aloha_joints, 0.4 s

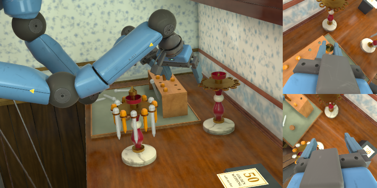R joints -34 63 61 24 -99 -39, 615 255 301, 8 54 -84, 99 -14 0, 94. L joints 63 25 110 53 -110 -51, 439 564 214, 73 -20 -65, -30 -95 -4, 27. Torso joints 633. Base. Camera 897 -709 637, -38 85 -36, 92 38 -8
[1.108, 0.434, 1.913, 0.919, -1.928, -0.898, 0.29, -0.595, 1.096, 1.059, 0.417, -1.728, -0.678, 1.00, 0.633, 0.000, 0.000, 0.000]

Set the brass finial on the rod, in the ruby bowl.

[0.947, 0.598, 1.780, 0.921, -1.931, -0.877, 0.12, -0.594, 1.095, 1.060, 0.418, -1.728, -0.678, 1.00, 0.633, 0.000, 0.000, 0.000]
